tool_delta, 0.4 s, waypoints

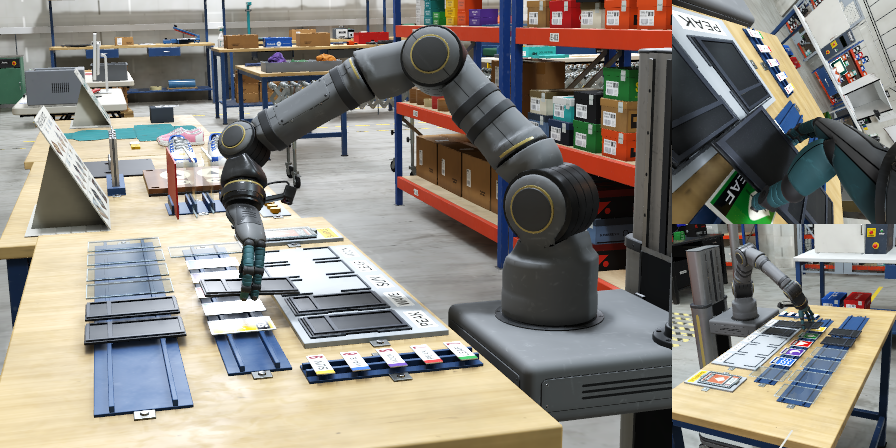R -137 378 1415, -16 99 -5, 22 -1 -98, 78, tips 13 -4 104, 18 86 104, 3 87 105. Base. Camera 423, 0 20 98, 100 2 0

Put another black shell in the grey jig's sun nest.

R594410488500497500485t500507501i500495501m500498500 B500500500
